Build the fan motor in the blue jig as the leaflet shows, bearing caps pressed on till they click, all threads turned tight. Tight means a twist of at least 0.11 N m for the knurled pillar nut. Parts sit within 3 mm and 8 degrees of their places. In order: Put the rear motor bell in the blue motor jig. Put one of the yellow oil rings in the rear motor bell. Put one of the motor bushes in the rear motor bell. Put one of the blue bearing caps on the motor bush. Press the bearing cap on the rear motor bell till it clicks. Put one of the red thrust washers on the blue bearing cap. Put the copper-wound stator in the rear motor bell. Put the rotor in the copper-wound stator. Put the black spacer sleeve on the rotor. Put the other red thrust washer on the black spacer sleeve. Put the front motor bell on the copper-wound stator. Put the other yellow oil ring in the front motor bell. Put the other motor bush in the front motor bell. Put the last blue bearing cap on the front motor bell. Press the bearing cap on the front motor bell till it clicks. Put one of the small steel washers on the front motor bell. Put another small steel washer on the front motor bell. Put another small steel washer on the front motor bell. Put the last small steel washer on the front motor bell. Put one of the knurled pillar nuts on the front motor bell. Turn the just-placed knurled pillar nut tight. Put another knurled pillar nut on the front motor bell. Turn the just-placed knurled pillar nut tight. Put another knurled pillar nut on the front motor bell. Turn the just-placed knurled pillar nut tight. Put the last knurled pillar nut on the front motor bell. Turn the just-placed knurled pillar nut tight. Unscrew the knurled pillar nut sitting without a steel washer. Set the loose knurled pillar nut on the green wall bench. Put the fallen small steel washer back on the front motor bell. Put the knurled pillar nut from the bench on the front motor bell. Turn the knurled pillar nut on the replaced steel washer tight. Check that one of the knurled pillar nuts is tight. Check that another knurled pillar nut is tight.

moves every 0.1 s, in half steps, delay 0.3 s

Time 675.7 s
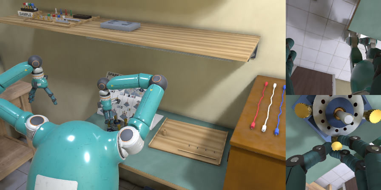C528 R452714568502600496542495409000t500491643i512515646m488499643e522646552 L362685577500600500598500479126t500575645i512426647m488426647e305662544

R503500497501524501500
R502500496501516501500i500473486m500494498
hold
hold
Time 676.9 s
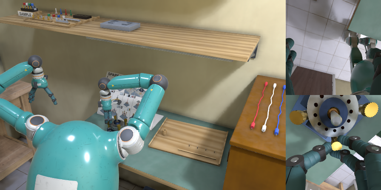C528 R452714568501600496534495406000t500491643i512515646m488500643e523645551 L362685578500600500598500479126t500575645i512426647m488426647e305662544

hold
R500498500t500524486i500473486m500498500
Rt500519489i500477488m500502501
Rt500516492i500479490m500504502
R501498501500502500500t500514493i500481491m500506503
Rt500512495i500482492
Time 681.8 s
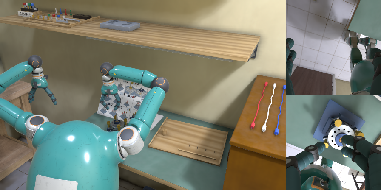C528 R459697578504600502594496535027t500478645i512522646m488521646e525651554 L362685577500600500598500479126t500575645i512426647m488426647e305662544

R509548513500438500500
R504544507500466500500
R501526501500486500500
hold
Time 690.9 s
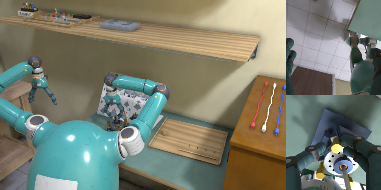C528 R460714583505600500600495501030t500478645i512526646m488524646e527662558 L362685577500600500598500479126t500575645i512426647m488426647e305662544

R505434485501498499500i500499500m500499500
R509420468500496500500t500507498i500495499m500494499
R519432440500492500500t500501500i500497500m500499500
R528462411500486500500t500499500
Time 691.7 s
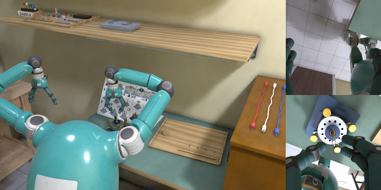C528 R466698566505600502599495510026t500478645i512522647m488521646e535653549 L362685577500600500598500479126t500575645i512426647m488426647e305662544

R502536493
hold
hold
R499502501
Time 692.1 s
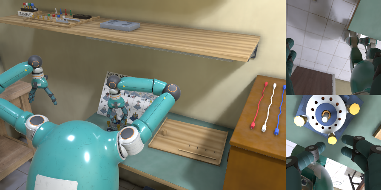C528 R468708559505600501599495513027t500478645i512522647m488521646e539657547 L362685578500600500598500479126t500575645i512426647m488426647e305662544

R497512500
R497522500
R497526500
R499524501
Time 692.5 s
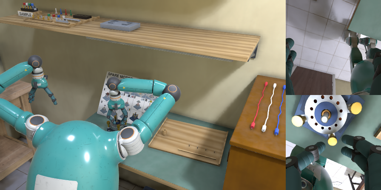C528 R468710559505600501599495513027t500478645i512522647m488521646e539657548 L362685577500600500598500479126t500575645i512426647m488426647e305662544

R500516500
hold
hold
Rt500504500i500496500m500496500
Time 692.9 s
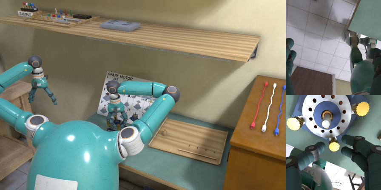C528 R468714559505600501599495513027t500478645i512522647m488521646e539660549 L362685577500600500598500479126t500575645i512426647m488426647e305662544

Rt500505500i500495500
Rt500505500i500495500m500495500
Rt500505500i500495500m500495500
Rt500505500i500495500m500495500
Rt500505500i500495500m500495500
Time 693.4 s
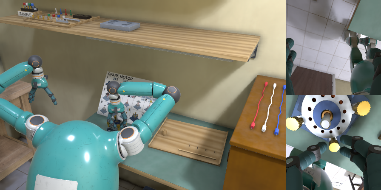C528 R468714559505600501599495513017t500483645i512517647m488517646e539660549 L362685577500600500598500479126t500575645i512426647m488426647e305662544

Rt500500499i500495500m500495500
Rt500499500i500495500m500499500
Rt500502499i500499499
Rt500508497i500497498m500496498
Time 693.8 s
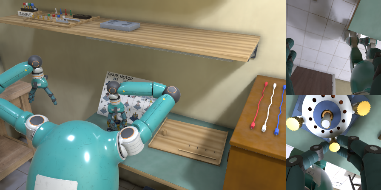C528 R468714559505600501599495513011t500484646i512512647m488512647e539660549 L362685577500600500598500479126t500575645i512426647m488426647e305662544

Rt500513495i500494497m500493497
Rt500511496
hold
Rt500509497
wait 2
R501500501
R504500502500498500500
R504500502500496500500
R504500502501496499500t500510496i500494498m500492497
Rt500512495i500493497m500491497
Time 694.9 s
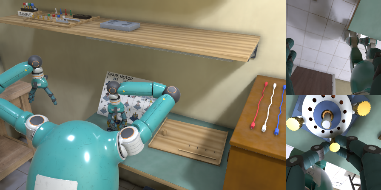C528 R468714559505600501599495513008t500487645i512511646m488512646e539660549 L362685577500600500598500479126t500575645i512426647m488426647e305662544

R501500501500498500500t500513494i500492497m500490496
hold
hold
hold
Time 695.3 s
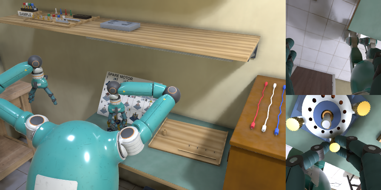C528 R468714559505600501599495515007t500487645i512510646m488511646e539660549 L362685577500600500598500479126t500575645i512426647m488426647e305662544

Rt500511496i500494498m500492497
Rt500505498i500497499m500496499
Rt500499500i500501500m500501500
Rt500498500i500502500m500502500
Rt500497500i500503500m500503500
Rt500497500i500504500m500504500
Rt500492500i500509500m500509500
R500500500t500494500m500507500
hold
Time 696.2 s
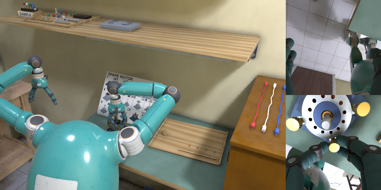C528 R468714559505600501599495516014t500483646i512513646m488515647e539660549 L362685577500600500598500479126t500575645i512426647m488426647e305662544

Ri500503501
R500498500
R500482500i500501500
R501462499500500503500t500498500i500502500m500502500
R502442493t500490500i500511500m500511500
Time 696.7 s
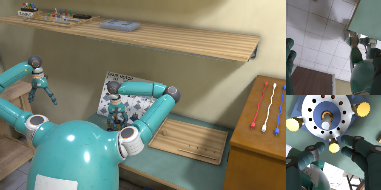C528 R468714559505600501599495516028t500477646i512521647m488522647e539660549 L362685577500600500598500479126t500575645i512426647m488426647e305662544

R504432486500500503500t500489500i500511500m500511500
R507420481498500504500e506464473
R509414476498500504500e506458468
R506422479498500504500
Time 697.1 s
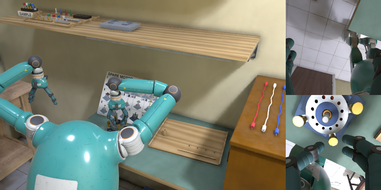C528 R469704558503600501599497516039t500472646i512527647m488527647e540656546 L362685577500600500598500479126t500575645i512426647m488426647e305662544

R505440485
R503470492
R500490497
hold
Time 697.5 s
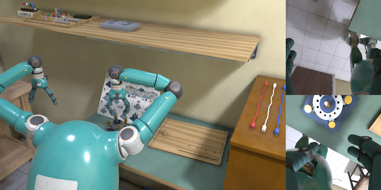C528 R470688554500600500599500515050t500466646i512533647m488533647e540648540 L362685577500600500598500479126t500575645i512426647m488426647e305662544

hold
hold
hold
hold
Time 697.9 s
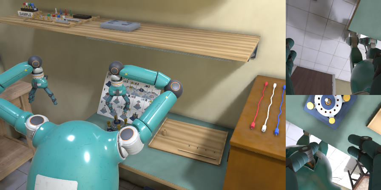C528 R470685553500600500599500516050t500466646i512533647m488533647e540648540 L362685577500600500598500479126t500575645i512426647m488426647e305662544

hold
hold
hold
hold
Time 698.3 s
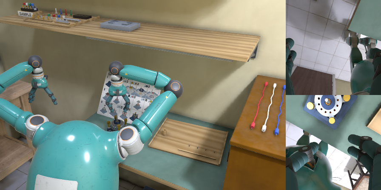C528 R470685553500600500599500515050t500466646i512533647m488533647e540648540 L362685577500600500598500479126t500575645i512426647m488426647e305662544

hold
hold
hold
hold
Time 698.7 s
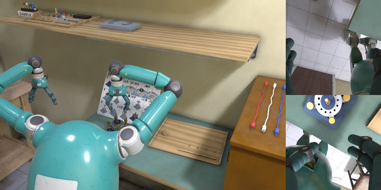C528 R470685553500600500599500515050t500466646i512533647m488533647e540648540 L362685577500600500598500479126t500575645i512426647m488426647e305662544

done
